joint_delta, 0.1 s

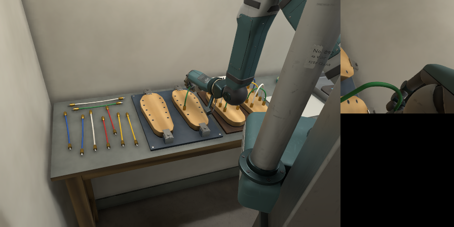R joints -49 47 132 -75 -21, 411 401 89, 58 33 -75, 30 77 57, 0, tips 16 39 124, 21 53 124, 4 50 122. Torso joints 683. Base. Camera -436 279 612, 77 18 -61, 27 -96 6

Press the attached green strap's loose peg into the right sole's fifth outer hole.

R491409569605498500t501503499i500496499m500500500 B500500500
